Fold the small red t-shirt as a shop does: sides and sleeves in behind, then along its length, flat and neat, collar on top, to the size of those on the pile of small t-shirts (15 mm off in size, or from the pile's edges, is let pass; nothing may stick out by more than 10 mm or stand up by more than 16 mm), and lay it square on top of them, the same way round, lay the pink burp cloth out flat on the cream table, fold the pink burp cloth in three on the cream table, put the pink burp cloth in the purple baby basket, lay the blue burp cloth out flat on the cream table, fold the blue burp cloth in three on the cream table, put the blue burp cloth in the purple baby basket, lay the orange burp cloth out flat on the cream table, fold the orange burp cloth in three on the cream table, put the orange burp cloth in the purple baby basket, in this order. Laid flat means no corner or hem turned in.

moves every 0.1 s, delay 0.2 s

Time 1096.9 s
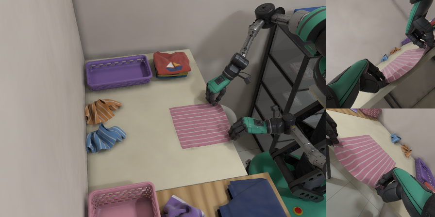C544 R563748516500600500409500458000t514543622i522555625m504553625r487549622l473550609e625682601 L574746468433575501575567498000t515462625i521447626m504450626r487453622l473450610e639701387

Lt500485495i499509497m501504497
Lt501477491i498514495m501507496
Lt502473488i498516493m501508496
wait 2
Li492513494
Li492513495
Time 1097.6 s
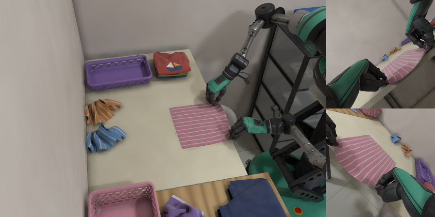C544 R563748516500600500409500458000t514543622i522555625m504553625r487549622l473550609e625682601 L574746468433575501575567498000t518459625i527450625m504453625r487453622l473451609e639701387

hold
L500500500i499517493
hold
hold
hold
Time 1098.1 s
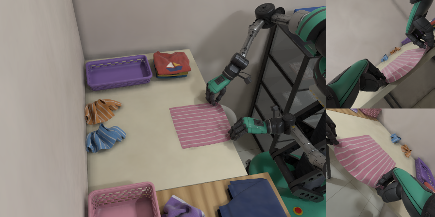C544 R563748516500600500409500458000t514543622i522555625m504553625r487549622l473550609e625682601 L574746468433575501575567498000t517458625i523448626m504453625r487453622l473451609e639701387

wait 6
R500497500 L499498500500500498500
R499495500 L498495500500500496500e496493498
R498493500500500499500 L498493499500500494500e496490498
R498493499 L497493499500500493500
R498493499500500499500 L497493499500500493500
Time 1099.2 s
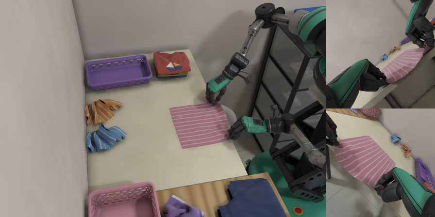C544 R562747516500600500409500458000t514543622i522555625m504553625r487549622l473550609e625682601 L573745468435576502576565498000t517458625i524448626m504453626r487453622l473451609e638699387

R499493499 L497492500499500492500
R498492499501500499500 L497492500499500492500
R498492500 L497493500500500493500
R499493500500500499500 L498494499500500494500
R499494499500500499500 L498494499500500495500
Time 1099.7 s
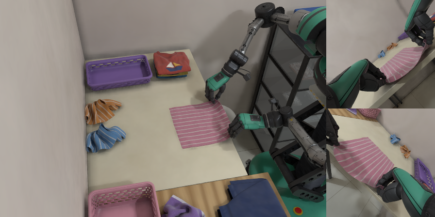C544 R561743516502600501409502458000t514543622i522555625m504553625r487548622l473550609e624681601 L572742468447584501584553498000t517458624i524448626m504453626r487453622l473451609e637695385

L499496500500500497500
hold
hold
hold
R499497500500500498500 L498497499501500496500
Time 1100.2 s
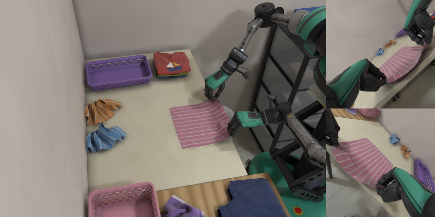C544 R561741516503600501409503458000t514543622i522555625m504553625r487548622l473550609e623681600 L572740468453588501588547498000t517457624i525448626m504453626r487453622l473451609e636693385

R498494500499500497500 L497495499501501493500
R497493500499500497500 L496494498501501492500
R496494500499500496500 L496493499502501491500
R495493500499501496500 L495493499502501491500e496487498
R495493500499501496500 L494493499502501490500
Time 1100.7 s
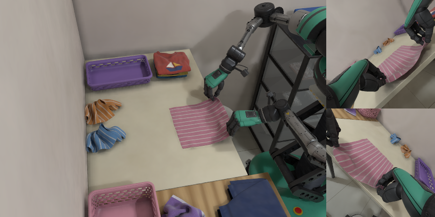C544 R560739516507600501409507458000t514543622i522555625m504553625r487548622l473550609e623680600 L571739467462592503592539498000t517457624i525448626m504453626r487453622l473451609e636691384

R494494499499500495500 L493493498502501490500
R494494498499500495500 L492494498502500489500
R492494499500500494500 L490494497502500488500
R491494499500500493500 L489493498502501487500
R489494498500501492500 L487493497503500486500
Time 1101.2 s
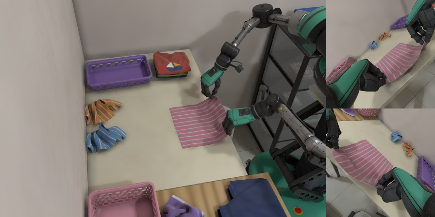C544 R557736515516599499410514459000t514543622i522555625m504553625r487548622l473550609e620680598 L568736467480598507598520498000t517457624i525448626m504453626r487453622l473451609e634685383

R487494498500501491500 L486494497503500486500
R487495498500501491500 L485495497503500486500
R486497497500501491500 L485497497502500485500
R486499497501501491500e482500483 L484499496502500485500e488492512
R485501497502501491500 L483500497502500485500e487493514
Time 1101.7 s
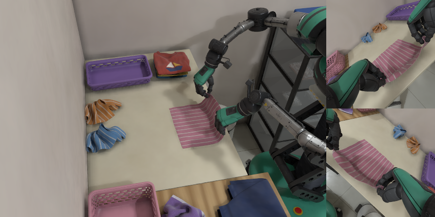C544 R551733514531595500413528460000t514543622i522555625m504553625r487548622l473550609e613682592 L561733465505599513600495498000t517457624i525448626m504453626r487453622l473451609e630680386

R485503497502501490500 L483502497502499485500
R485505497502501490500 L484504497502499486500
R486506497502501491500 L485505497502499487500
R488506497501501492500 L487505497501499487500
R490506498501500493500 L489506498501500488500
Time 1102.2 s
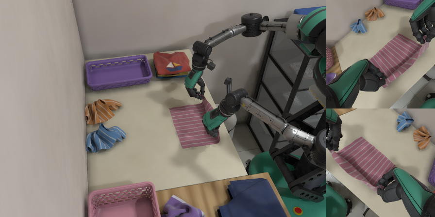C544 R543735513547588502419545463000t514543622i522555625m504553625r487548622l473550609e604683581 L554734464532593517595468498000t517457624i525448626m504453626r487453622l473451609e623678394

R492506498502500493500 L490507499500500489500
R493507498502500494500 L492508499500499490500
R493508498502500495500 L492508499500499491500
R494508499502500495500 L493508498500500491500
R495508499502501495500 L494508499500500492500
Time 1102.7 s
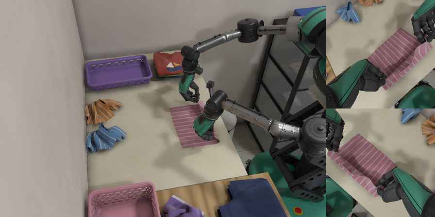C544 R539738512559581505425556465000t514543622i522555625m504553625r487548622l473550609e598684570 L549738463551584519585448498000t517457624i525448626m504453626r487453622l473451609e617679406

R496509499502501495500 L494509499500500492500
R497509499502500496500 L495508499499500493500
R498505499501500498500 L498504500500500496500
hold
hold
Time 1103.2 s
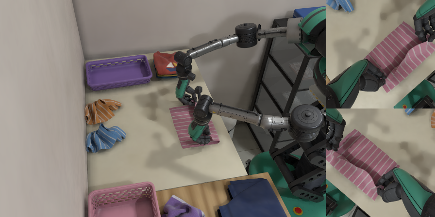C544 R536742511565575507430564468000t514543622i522555625m504553625r487548622l473550609e594685561 L546742462563575519577436498000t517457624i525448626m504453626r487453622l473451609e613680421

hold
L500500500
hold
hold
hold
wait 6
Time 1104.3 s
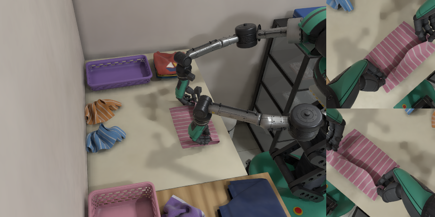C544 R536742511565575507430564468000t514543622i522555625m504553625r487548622l473550609e594685560 L546742462563575519577436498000t517457624i525448626m504453626r487453622l473451609e613680422

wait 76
R499502500500500499500 L498502500
R497504499 L497504499
R495505498 L495505499
R495506499 L495505499
R496506499 L495505499
R497505499500500501500 L496505499499500501500t500478490i495516493
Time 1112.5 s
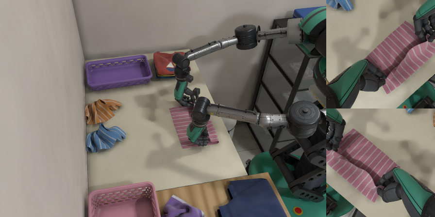C544 R535744511566575507431565468000t514543622i522555625m504553625r487548622l473550609e593685558 L545744462563575520577436497000t517457624i525448626m504453626r487453622l473451609e613680425

R497502499498499506500t502510496i498491496m500497498r500502500l499502500 L497502500499500505500t500484493i495512495m500503497r500498500l499498500
R497500500497499511500t501500500i499497499m500501500r500507500l499506500 L498500500499500511500t499493498i496507498m500500499r500497500l500497500
R498499500496500514500t501490502i499505500m500507500r500509500l500512501 L499500500499501515500t498506500i497496500m500491500r500493500l500493500
R499499500495500515500t501492502i500503500m500504500r500508500l500506500 L500500500499501516500t499503500i498501498m500495500r500496500l500496500e508501461
R499499500495499516500t501487502i500509500m500508500r500508500l500507500 L500500501499501516500t499508500i498495499m500490500r500493500l500493500
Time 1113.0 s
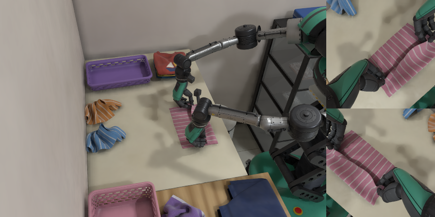C544 R532746510558581506425556465000t514542622i521556625m504555625r487553622l472554609e594686560 L542746462555582518583444498000t516456624i523446627m504451625r487451622l473448609e614681422

R499499500495499516500t500496501i500503500m500502500r500504500l500503500 L500499501499501516500t499505500i499499498m500497500r500497500l500497500
R499500499496500515500t500493500i500507500m500507500r500508500l500508500e513500524 L500500501500500515500t500508500i500493499m500493500r500492500l500492500
R498499499496500514500t500499500i500501500m500502500r500503500l501504500 L499500500500500514500t500503500i500498500m500498500r500496500l500496500
R498499499496500513500t500493500i500506500m500507500r500507500l501508500 L498500500499501513500t500506500i500493501m500493500r500492500l500493500
R498500499496500512500t500490500i500510500m500510500r500510500l500511500 L497500501499501512500t500510500i500490500m500490500r500489500l500489500
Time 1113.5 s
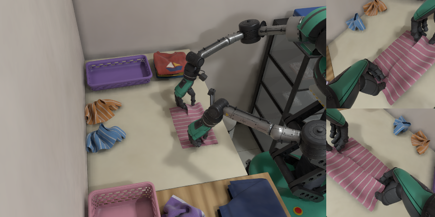C544 R531746509533594498413529460019t515530624i521564625m504564625r487564622l472565609e601688574 L541746462529594515596471498011t515466624i521441624m504441625r487441622l472439609e618682405

L498500501500500508500t500513500i500487500m500487500r500489500l500487500
R500500500499500502500 Lr500490500l500490500
R500500500 Lm500495500
hold
hold
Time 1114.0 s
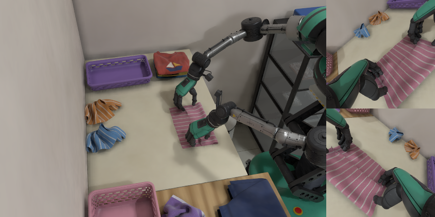C544 R530746509520598493410516459039t515520624i521574625m504574625r487574622l472577609e605688580 L539746462515598514599485498038t515479624i521427625m504427625r487427622l472424610e621682400

hold
R500497500 L502498500499500503500
R500495500t500499500 L503497499499500507500
R500494500 L504496499498500510500e505497488
R500494500 L504497498498500510500e505497489
R500494500 L503497499498500511500
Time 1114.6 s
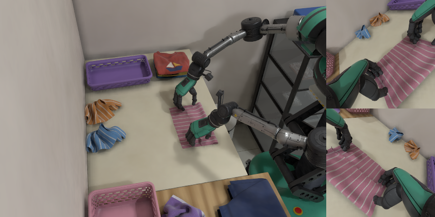C544 R530746509520598493410516459040t515520624i521574625m504574625r487575622l472577609e605688580 L540746462511599513599489498039t515480624i521426625m504426625r487425622l472424610e622682398

R500493500i500501500m500501500r500501500 L503499499498500511500
R500494500 L503500499498500512500
R500495500l500501500 L503500499498500513500
R501496500 L501500499499500510500
R501497500500500501500 L499501499499500506500
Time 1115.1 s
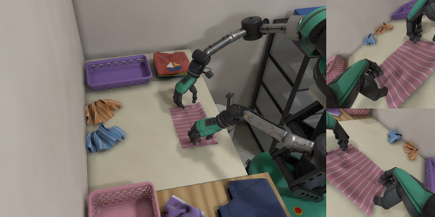C544 R530743509520598493410516459041t515519624i521575625m504575625r487575622l472577609e605687580 L540745461490599509599510498039t515480624i521426625m504426625r487425622l472424610e625683393

R501498500501499501500 L494502498500500503500
R501498500502499501500 L491504497500500501500
R502498500 L490503497
R503498500501500502500t500499500r500501500 L491501498
R504499501502500502500 L492500499
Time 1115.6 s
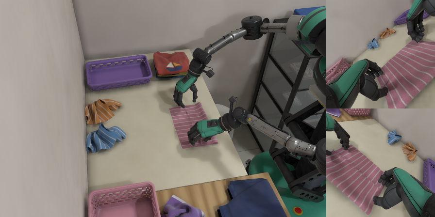C544 R530741509519598495410515458041t515519624i521575625m504575625r487576622l472578609e605687581 L538746460480598508598521498039t515480624i521426625m504426625r487425622l472424610e627685392

R504498501 L493500499
R505498502502500501500 L495502499
R505498502502500502500i500501500m500501500l500501500 L497503499
R507499502
R507499502501499501500
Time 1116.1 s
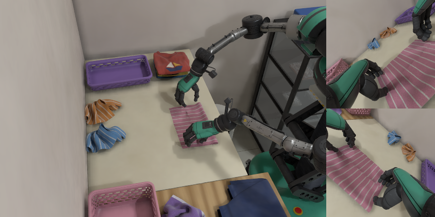C544 R532740510516599497410514459042t515518624i521575625m504575625r487576622l472578609e606686582 L534747459480598508598520498039t515480624i521426625m504426625r487425622l472424610e625686394

R507499502501500501500
R507499502502500502500t500499500 L500498500
R507499503 L500491500e499492498
R508498503501499501500 L501483500t500501500i500499500m500499500r500499500l500499500
R508499502501500501500 L504483501499500497500
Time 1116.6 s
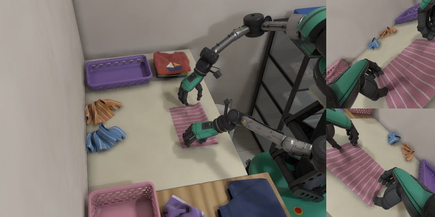C544 R535740511513599500410512459043t515518624i521576625m504576625r487576622l472579609e608685585 L534747459480598508598520498039t515480624i521426625m504426625r487425622l472424610e625686394

R508500502502500501500 L507489502498500493500t500502500i500498500m500499500l500498500
R508500503 L513493503497500489500
R507499503501500501500r500501500 L520495503496500487500m500499500r500499500
R507499502501500501500 L526496504496500487500
R507499502501499501500 L530497504497500488500t500501500i500499500m500499500r500498500l500499500e499491498
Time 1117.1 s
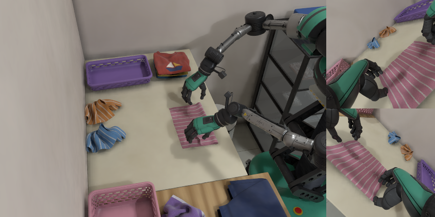C544 R539740512511599502410511459044t515517624i521576625m504576625r487576622l472579609e610685588 L537741460488599505599512498042t515482624i521424625m504425625r487424622l472422610e624680394

R508500502501499501500 L531499504498500490500r500499500e500492497
R507500502501500501500 L528499504498500491500
L518500502498500494500
R501499501
hold
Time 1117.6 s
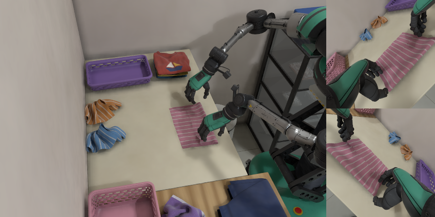C544 R543740513509599504410510458044t515517624i521576625m504576625r487577622l472579609e612684591 L553740462508600501600492498044t515483624i521423625m504424625r487423622l472421610e624677392

hold
R501503498 L500502503
R501506496 L500506505
R501508495 L499509505
R501509496 L499510504
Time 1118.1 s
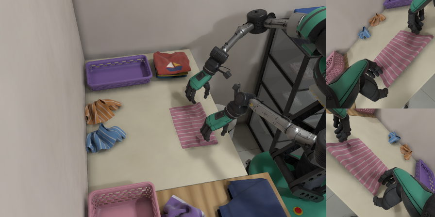C544 R543740513509599504410510458044t515517624i521576625m504576625r487577622l472579609e612684591 L554740462510599500599490498044t515483624i521423625m504424625r487423622l472421610e624677393

R501510498 L499511502
R500510499 L500511501
R500509500 L500510500
R500508500 L500509500
R500505500
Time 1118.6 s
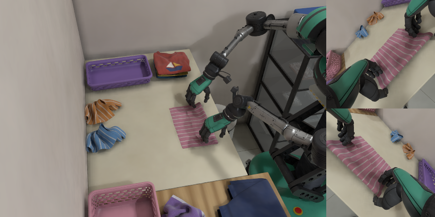C544 R544745512509599504410510458044t515517624i521576625m504576625r487577622l472579609e612686589 L554746464511599500599489498044t515483624i521423625m504424625r487423622l472421610e623680395

R501502500 L501501500
R505500501i500501500 L505500501m500499500
R509500502m500501501 L509500501
R511500502 L511500502
R512500502 L512500502
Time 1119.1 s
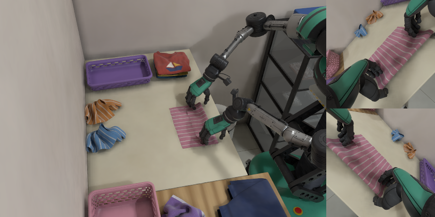C544 R544747512509600504410510458044t515517624i521576625m504576625r487577622l472579609e613687589 L555748464510599500599490497045t515483624i521423625m504423625r487423622l472421610e623681395

R513501503 L513500502
R514501503m501500500e505494507 L514500502
R515501503 L515500503e502498496
R516501503 L515500503e502497496
R516500503 L515500503
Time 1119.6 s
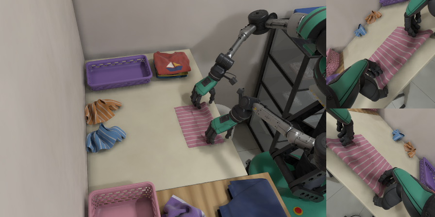C544 R551747513509600504410510458044t515517624i521577625m504577625r487577622l472579609e616685593 L561748465510599500599490498045t515483624i521423625m504423625r487423622l472421610e625681393

R516500503 L516500503m501501501
R516501503501500500500 L515500503
R515500502 L514500503
R513500503m499500500 L513500503
R512501503 L513501502
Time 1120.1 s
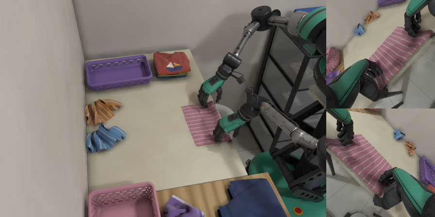C544 R559747515509600504410510458044t515517624i521577625m505577625r487577622l472579609e620683597 L569748467510599500599490498045t515483624i521423625m504423626r487423622l472421610e626681391

R512501502 L512501502
R510500501 L510500502
R506500501 L506500501m499499499
hold
hold
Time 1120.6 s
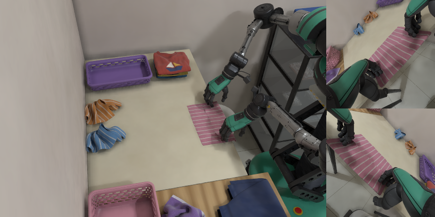C544 R565747516509600504410510459044t515517624i521577625m504577625r487577622l472579609e623681600 L575748468510600500599490498044t515483624i521423625m505424626r487423622l472421610e627682389

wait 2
Ri500499500 Lm500499501
R500501500500500501500t500499500i499500500m501501501l500501500 L500500500500500501500r500499500
R501502502498500505500 L501502500500500506500
R502503503495500510500i500501500m500502501r500501500l500502500 L503503499501500511500t500501500i500499500m500499500l500499500e504503495
R503504504494500513500t500499500 L504503499501500513500
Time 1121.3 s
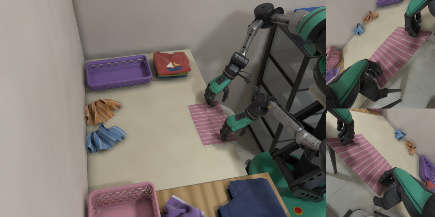C544 R566748516507600504409508458044t515517624i521577625m504576625r487577622l472579609e623681600 L576748468509600500600491498045t515483624i521423625m504423625r487422622l472421610e627682389

R502504504494500514500t500499500i500502500m500503500r500502500 L504504499501500514500t500502500i500499500m500498500r500499500l500498500
R502504503495500513500i500501500m500503500 L503504500500500514500
R502505502495500512500t500498500i500501500m500503500l501501500 L502504500500500513500i500499500m500498500r500499500
R502505501495500512500 L502504500501500513500
R502504501495500512500 L502504500501500513500m500499500
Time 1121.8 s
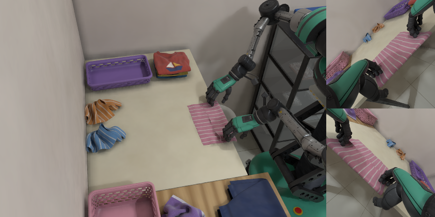C544 R566749518485599493410484459048t515516624i521578625m504579625r487579621l472581609e631679605 L576750468484599500599516497048t514485624i521422625m504421625r487421622l472419610e630686386

R501504501495500512500 L502504500500500512500m500501500e504508501
R501504501495500512500 L501504500500500512500m500501500e503507502
R501504500495500512500m500499500 L501504500501500512500e503509502
R501503500495499511500t501502500i500499500m500497500r500499500l500498500 L502504500501500512500t501499500i500501500m500502500r500501500l500501500e504511502
R500501499496499510500t501505500i500498500m500499500r500495500l500494500 L500502500501500511500t501495500i500502500m500501500r500506500l500506500e503509502
